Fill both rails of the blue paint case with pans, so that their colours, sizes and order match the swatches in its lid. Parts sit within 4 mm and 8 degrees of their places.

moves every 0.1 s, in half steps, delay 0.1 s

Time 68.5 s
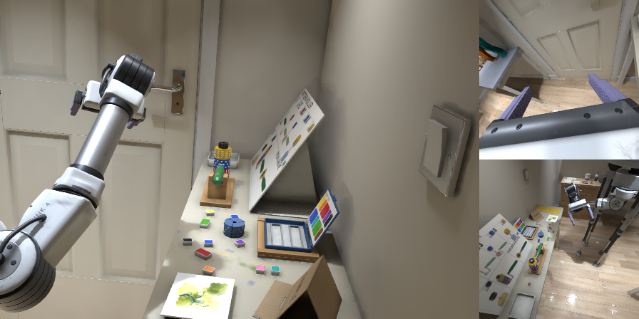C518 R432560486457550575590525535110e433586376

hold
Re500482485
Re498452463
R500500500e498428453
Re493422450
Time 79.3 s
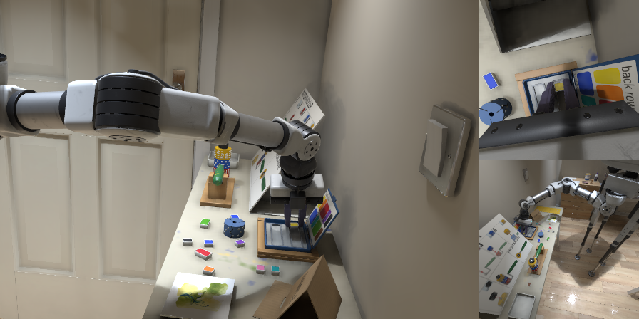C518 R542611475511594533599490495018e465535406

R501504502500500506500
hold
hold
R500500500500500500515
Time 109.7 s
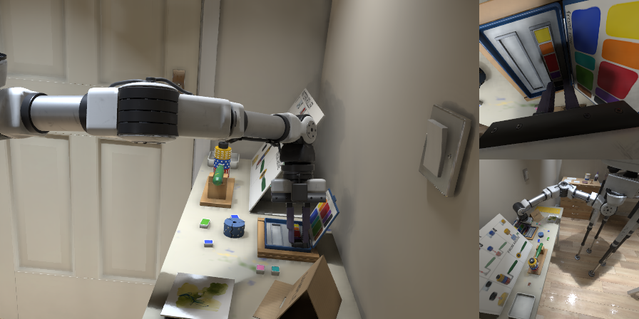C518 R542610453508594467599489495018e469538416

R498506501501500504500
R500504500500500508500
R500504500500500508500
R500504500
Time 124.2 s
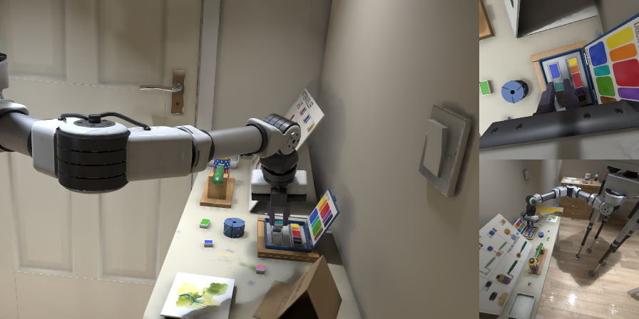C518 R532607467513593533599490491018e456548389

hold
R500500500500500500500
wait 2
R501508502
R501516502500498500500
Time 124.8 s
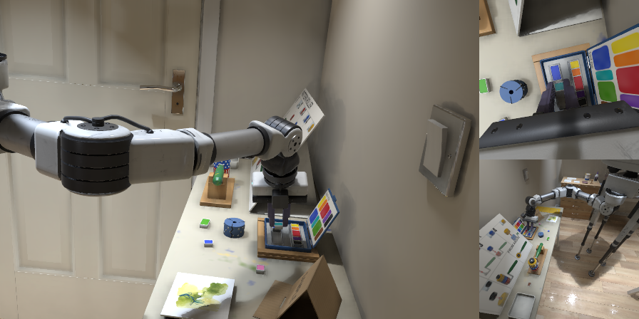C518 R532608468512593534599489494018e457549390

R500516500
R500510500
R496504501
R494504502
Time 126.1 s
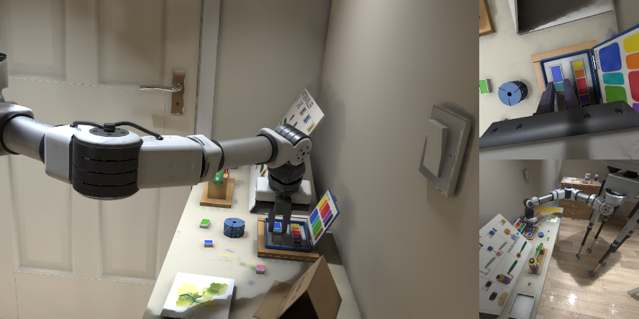C518 R532612469503594534600498495018e460552393

R501500502500500500505
hold
hold
R500498500
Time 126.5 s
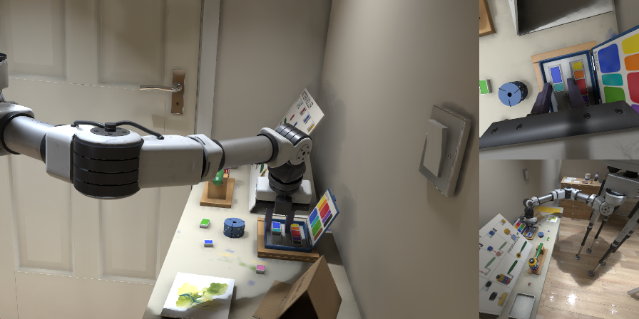C518 R532612469503594534600498495032e460552394

R498486501
R494472500
R468462503500502500500
R438462507498504501509
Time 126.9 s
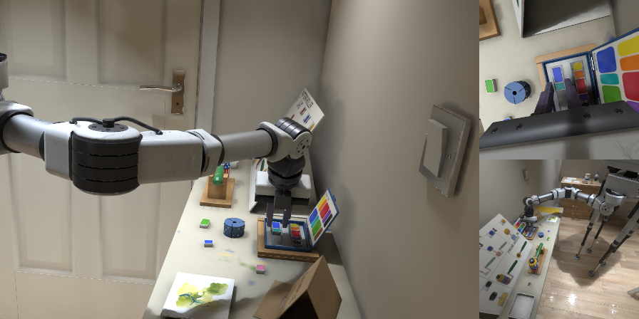C518 R531608469503594534600498495023e460550393

R416474510498506501500
R404490513499506502500
R400500513501506502500
R400504515501506502500
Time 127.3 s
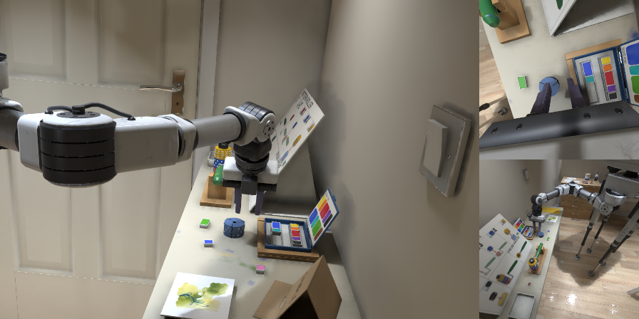C518 R512603472504594533600499490032e453545385

R407510515499504502500
R419518516499504502500
R448522514
R476520511501502502500
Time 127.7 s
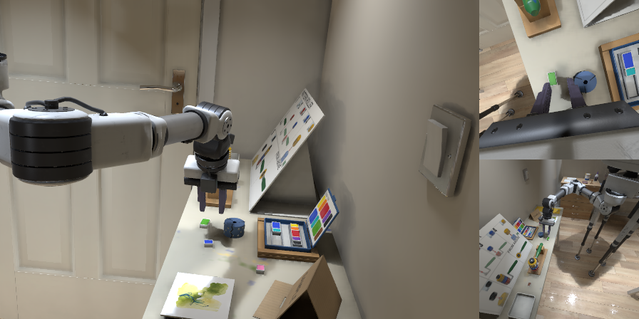C518 R494606475505594532599499487032e447542379

R491512506
hold
hold
R500500500
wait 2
R499512504
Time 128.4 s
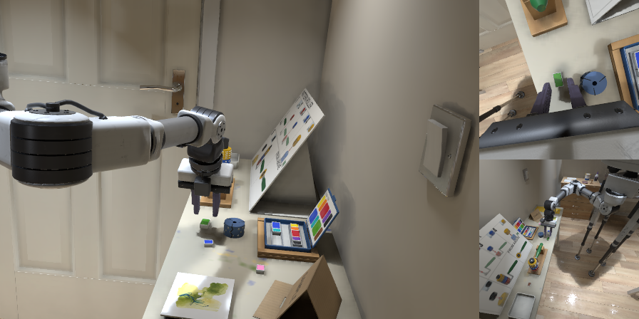C518 R492608476505594532599500486032e447543378

R498524509500500500496
R499526511
R498524509500502500500
R500518506
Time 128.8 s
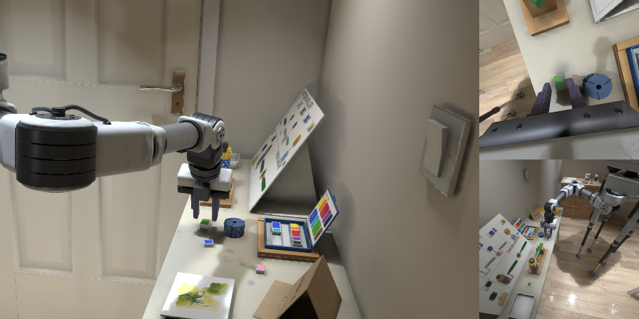C518 R492612478504594533599500486032e448545379

R501512504
R501506502
hold
hold
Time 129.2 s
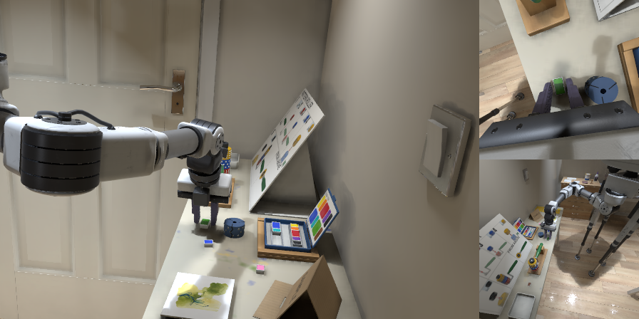C518 R492615479505594532599500485028e449546380

R500500500500500500472
hold
hold
hold
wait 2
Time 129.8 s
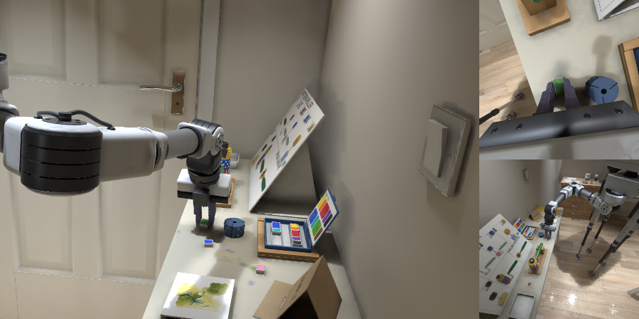C518 R491615479505594532599500485018e449546380

hold
hold
R502484499
R508466498
R532456487499496496500
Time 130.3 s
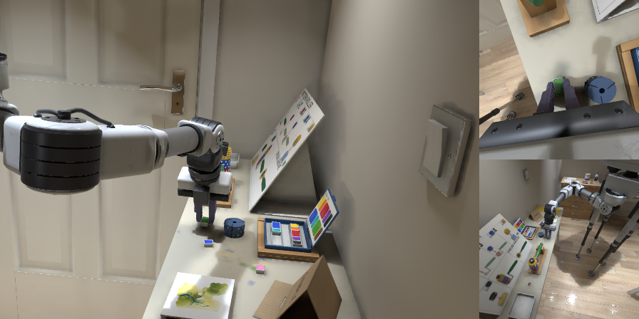C518 R492612479505594532599500485018e449546380

R560456476498494494500
R582468465498494494500
R593484462500494494500
R597496461500494494500
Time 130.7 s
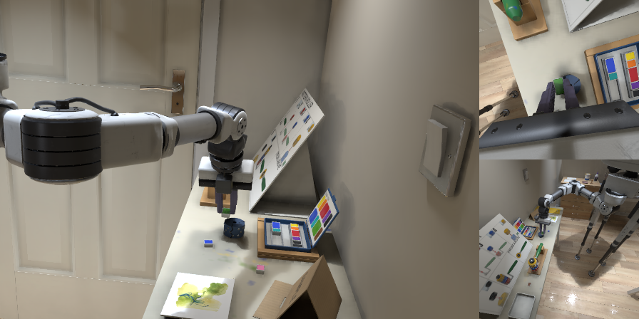C518 R506605473507595532599496489018e449543381

R597502461498494492500
R591506463498496492500
R580510468498496494500
R556516477498498494500
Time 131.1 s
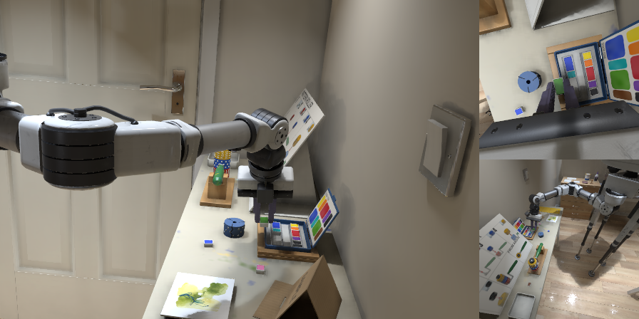C518 R526605464510594532599492494018e453546385

R530518488499498496500
R513512494
hold
hold
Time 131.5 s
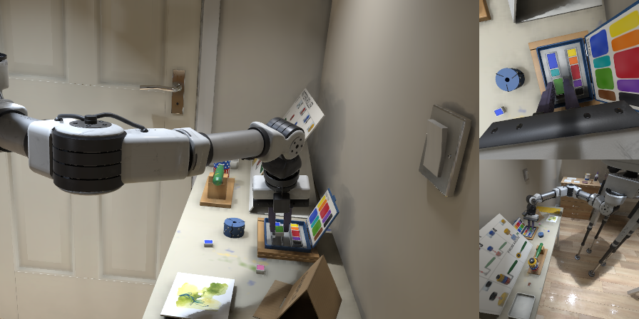C518 R532608462511594531599490495018e455548387

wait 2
R498508501
R498516501
R498516501
R498510501
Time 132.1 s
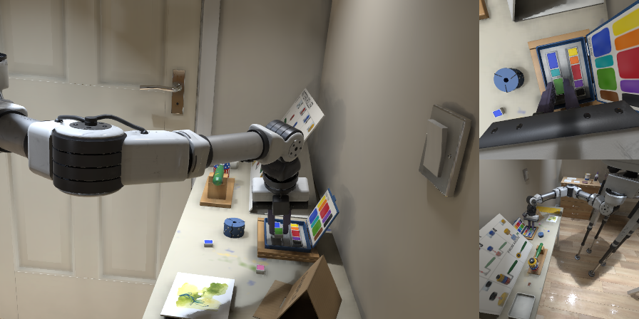C518 R532610462511594531599490495018e455549387

R496506501
R494504502
R497506503501500504500
R499504504500500508500
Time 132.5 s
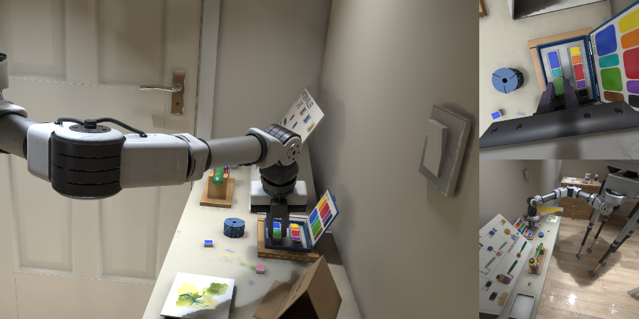C518 R531611462511594531599490495018e455550387

R501504504499500513500
R503504503499500513500
hold
hold
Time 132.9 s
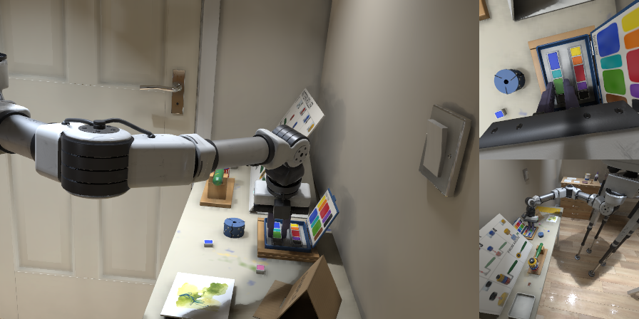C518 R531612463504595531600498495018e458550390

hold
R501502502500500500514
R501502502500500500505
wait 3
R500502500
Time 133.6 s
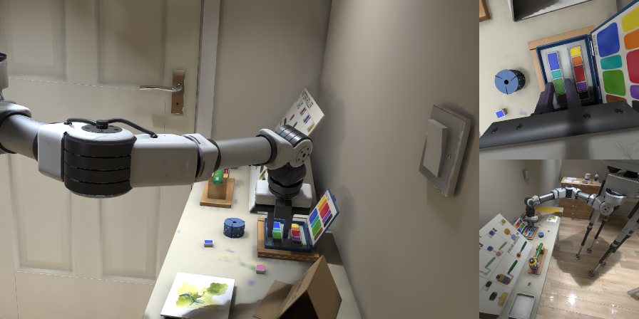C518 R531612463503595531600498495028e458550391

hold
hold
R502492499
R502476499500502500500
R500446500500508500500
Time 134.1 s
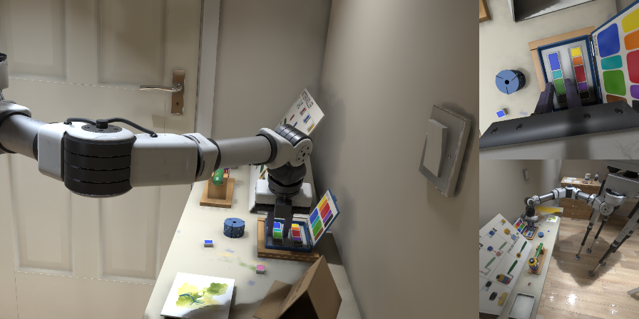C518 R532611463503595531600498495023e458550391

R496416501500518500500
R484404509500526500509
R466406521500530500500
R445426535501530502500
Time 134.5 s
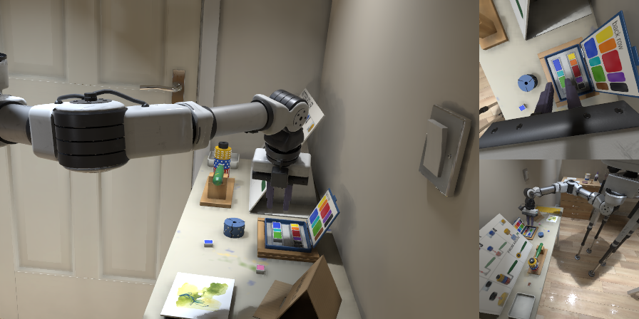C518 R529593464508595531598498480023e456541389

R426456549501530502500
R418482557500530500500
R418494566500532500500
R425500574502532501500e503466520
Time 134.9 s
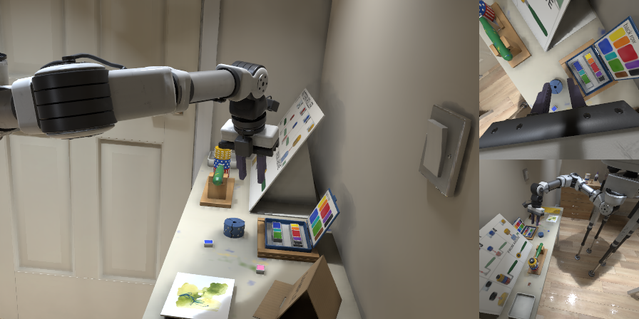C518 R514585475515595528591498458032e451530387

R433502582502532501500e516468537
R442500590501530502500e531480552
R451500596500530500500e542496565
R458500598502532499500e546498577
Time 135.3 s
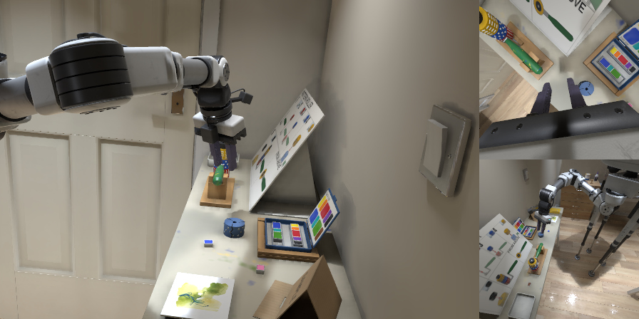C518 R500584494521595524578499438032e454523394

R460500598502532499500e548508584
R459500600502532499500e544504594
R461500600502532499500e534490605
R461500600502532499500e532498610
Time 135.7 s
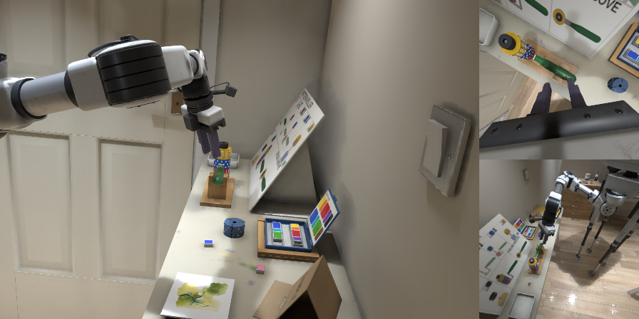C518 R491585516527594519561499421032e464523412

R460498598502532499500e530518612
R461500600500532500500
R463500601499530498500
R471498601501530498500
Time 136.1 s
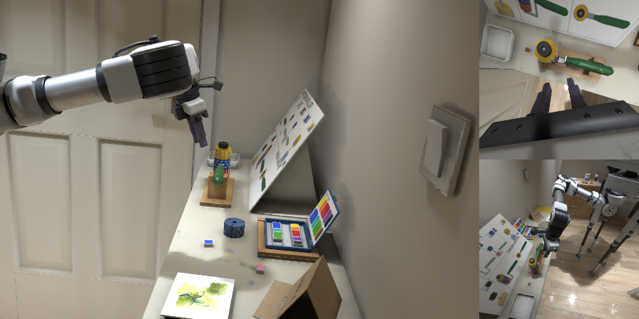C518 R483585537531594512540499409032e470524437

R485500604502532499500
R510504599502532499500
R537508591501530498500
R557528572501530498500
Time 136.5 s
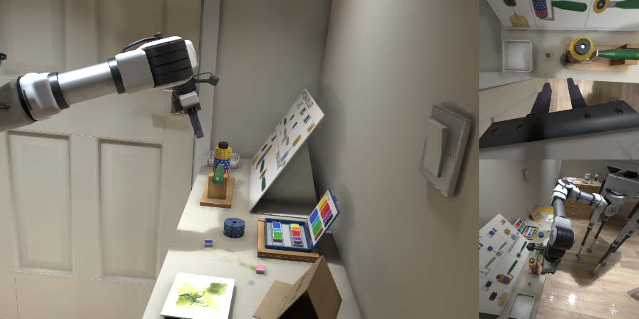C518 R482585559534594505518499402032e468524464

R564558547501532498500
R561580525503530497500
R550588509503528497500
R537576498501522498500
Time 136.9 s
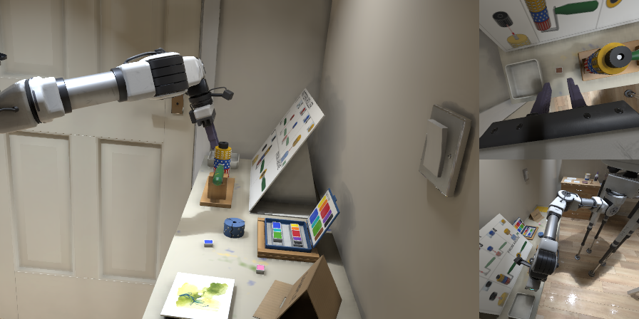C518 R495598568536593498495500400032e464533480

R524554496499512498500
R514530496
R506510498502502499500
hold
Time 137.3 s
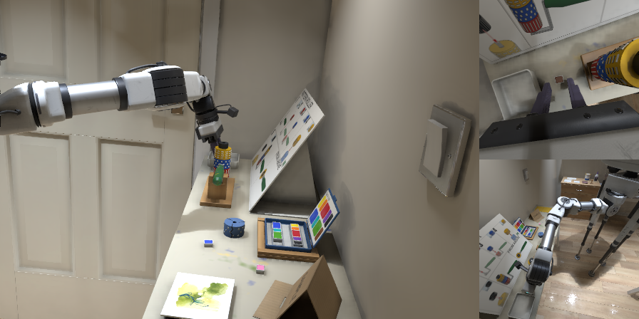C518 R499608568536593495486500401032e464540483

hold
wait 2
R506512498
R510524499500500500496
R513528501
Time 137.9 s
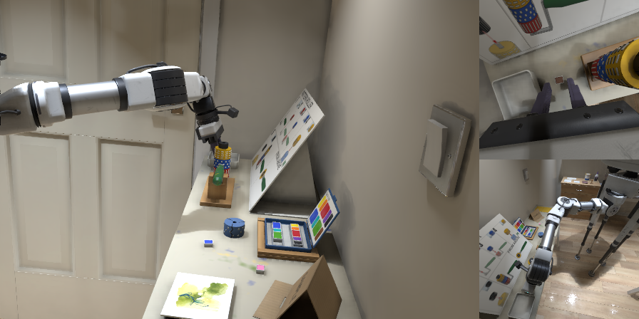C518 R500609568536593495486500401032e465540483

R511524501
R506518500
R504512499
R502506499
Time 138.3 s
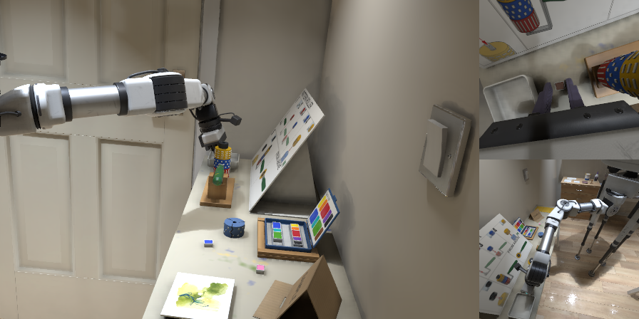C518 R502614568536593495486500401028e464543484

hold
R500500500500500500472
hold
hold
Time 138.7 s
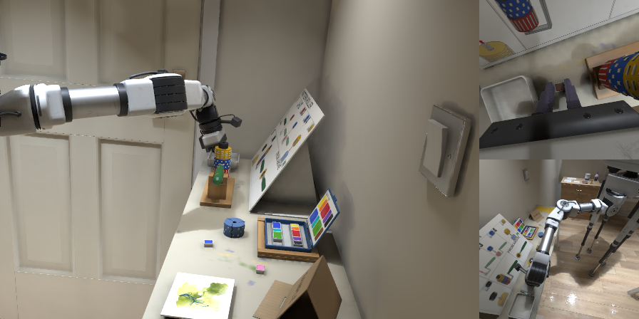C518 R502615568536593495486500401019e465544484

hold
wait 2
R500482500
R500460500
R499430498
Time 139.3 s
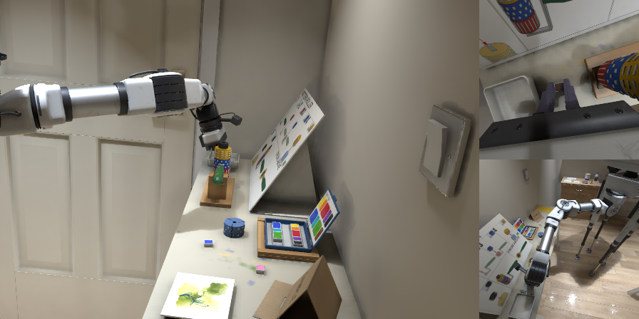C518 R502612568537593495486500401018e465543484

R499406498
R501392496
R503394487498498501500
R509406464498488501500
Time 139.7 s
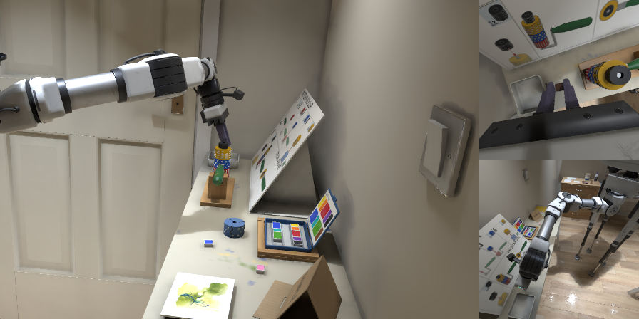C518 R502592567536593495486501401018e464534482

R517422440498476499500
R525450417498462499500
R526476406498452501500
R527492400496448501500
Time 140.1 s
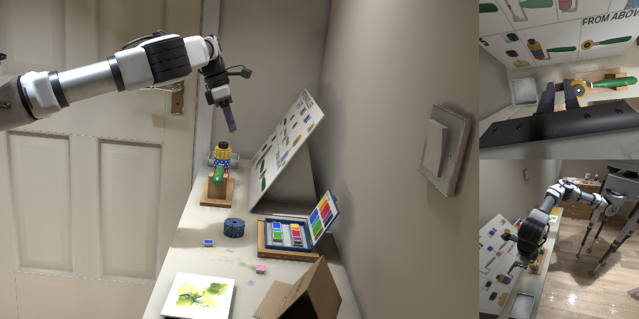C518 R506577553538593502508499400018e467523467

R528498397496446499500
R528502397496446499500
R528502397496448499500
R529500399498446499500
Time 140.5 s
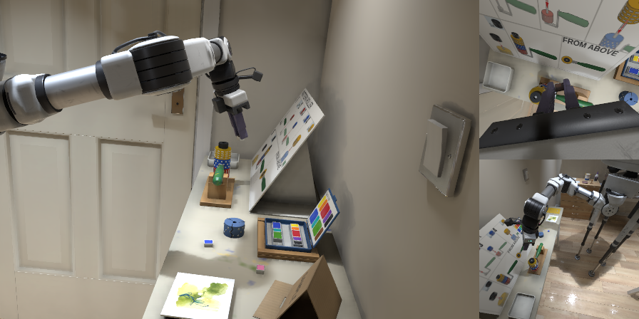C518 R512577530535593514546496412018e470523438

R529500399498446499500e486534388
R529502399498446499500
R528502397498446499500
R528500397497446497500
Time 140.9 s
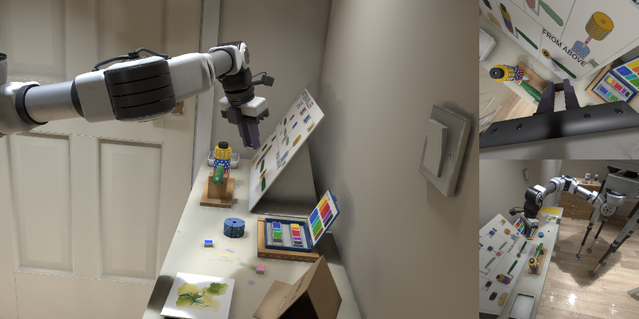C518 R518577508528593525578494437018e467529414

R529500399497446497500
R529500399497446497500
R528502397497448497500
R528502395497454497500
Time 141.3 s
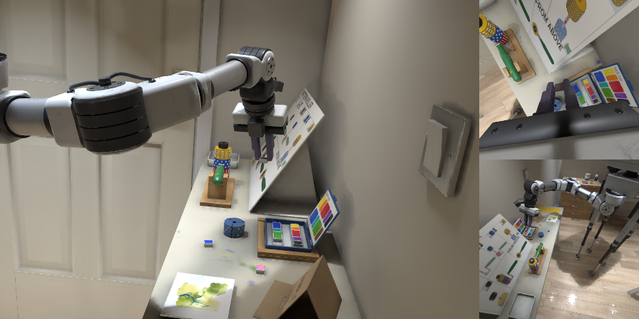C518 R523577486518593533596491473018e461537397

R528506397498464499500
R527522401500480500500
R525542410500492500500
R519570433
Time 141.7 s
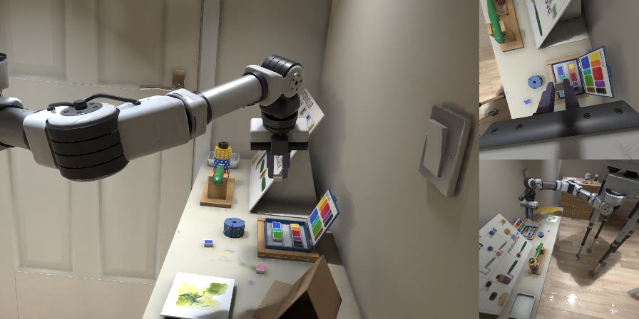C518 R529580464511592536599490494018e455543388

R512592460
R506600484
R503594495
R500570500
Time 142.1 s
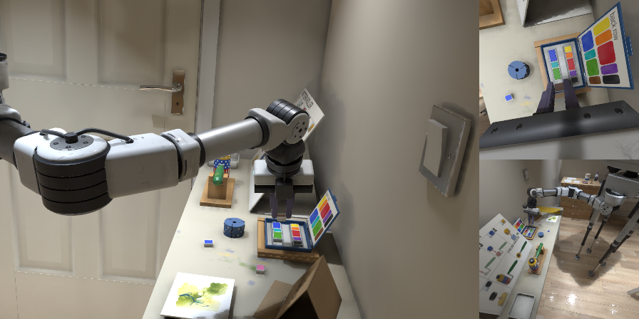C518 R531600456511593536599490495018e452553383

R500542500
R500518500
R500506500
hold
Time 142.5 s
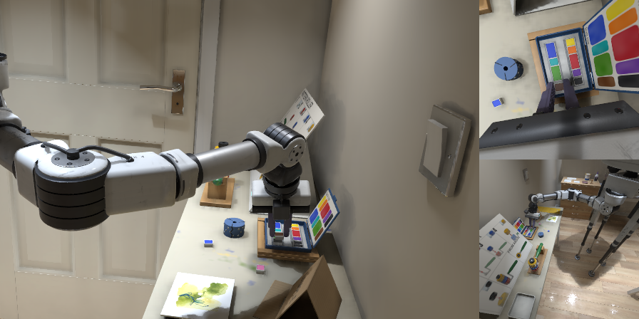C518 R531608456511593536599490495018e452558383

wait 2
R501508502
R501514502
R501514502
R501508504
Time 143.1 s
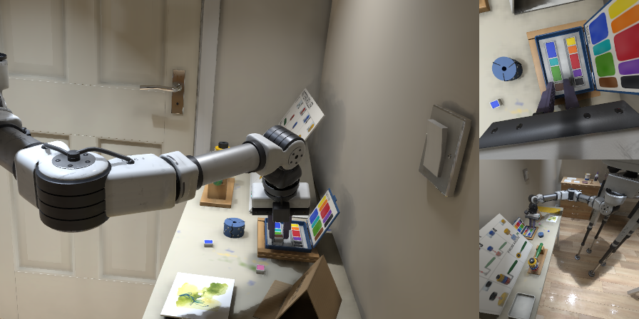C518 R531610456511593536599490495018e452559383

R501506502
R498504501
R496504501
R494504502
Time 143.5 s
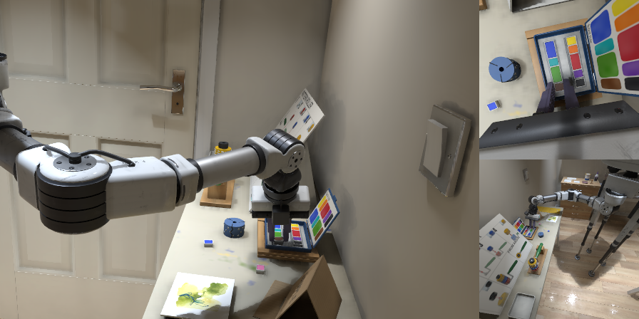C518 R531611457511593536599490495018e452560384

R498504499499500504500
R499504498500500508500
R502504499501500510500
R502504501501500512500
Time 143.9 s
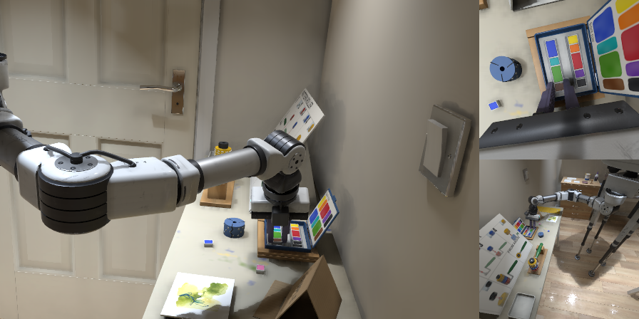C518 R531612457509593536600493495018e452560384

R504504501500500508500
hold
hold
hold
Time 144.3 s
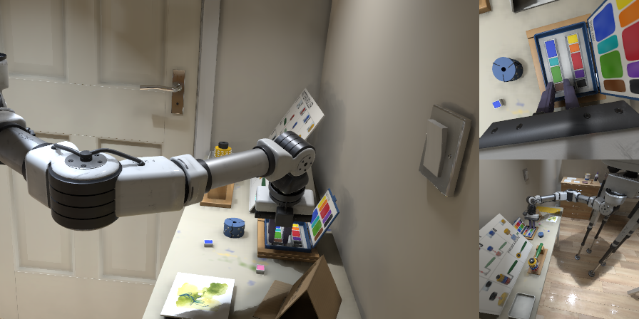C518 R531612457503593536600499495018e454560387

R500502500499500498514
R500502500500500500504
hold
hold
hold
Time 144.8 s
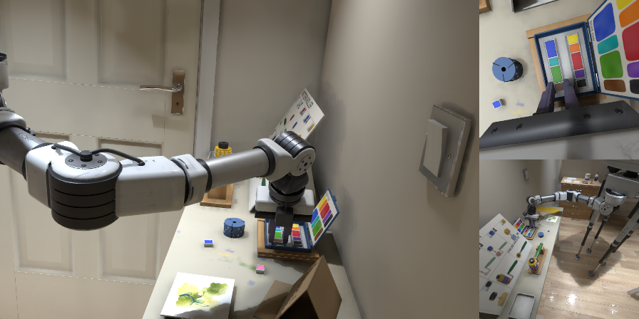C518 R531612457503593536600499495020e454560387

hold
R502494499
R500480500
R498454501499500496500
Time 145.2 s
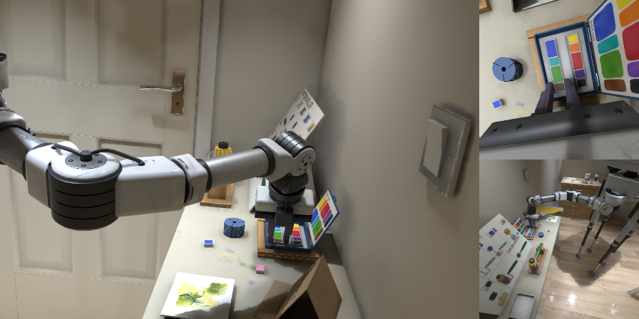C518 R531612457503593536600499495022e454560387

R494426500497502490500
R477416500495502489500
R453426502493502489500
R435448503492502488538
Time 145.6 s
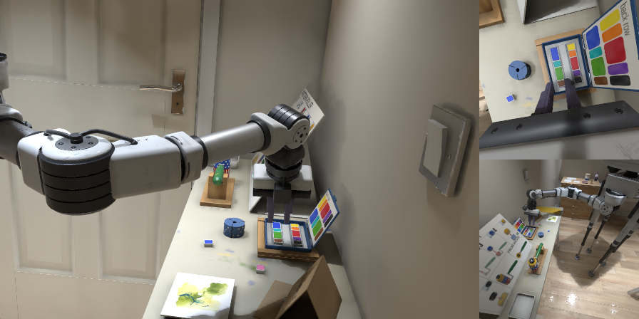C518 R529598457508594534600493494022e452552384

R424476504493502489500
R432494502494502493500
R453500502495502497500
R475502500498500499500
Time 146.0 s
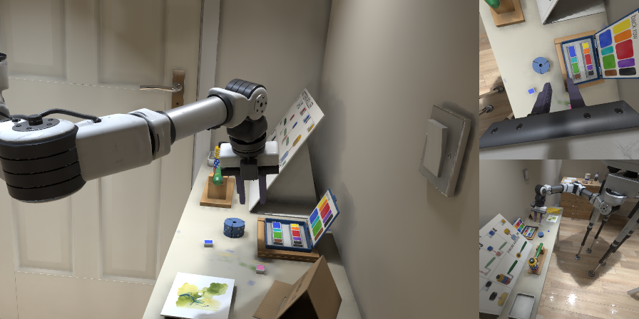C518 R514591457516594529599485493037e444546376

R490502501
hold
hold
hold
